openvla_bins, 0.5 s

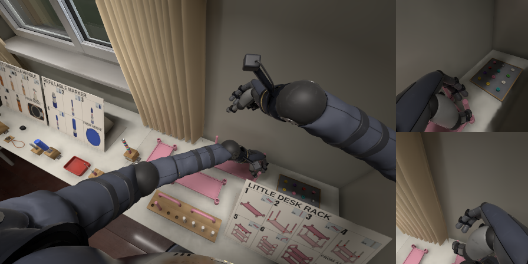R 99 -78 506, -53 28 80, 42 -73 54, 24, tips 15 27 124, 24 66 126, 7 66 125, -10 40 66, -22 39 60. L 257 171 756, 28 80 53, -79 51 -34, 24, tips 15 -27 124, 24 -66 125, 6 -66 125, -10 -40 65, -21 -39 59. Base. Camera 846, 0 -60 -80

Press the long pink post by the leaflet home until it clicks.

128 128 128 128 128 128 63 128 128 128 128 128 128 128 128 128 128 128 128 128 128 128 138 110 116 143 92 159 64 128 128 128 128 128 128 128 128 128 128 128 128 128 128 128 128 128 128
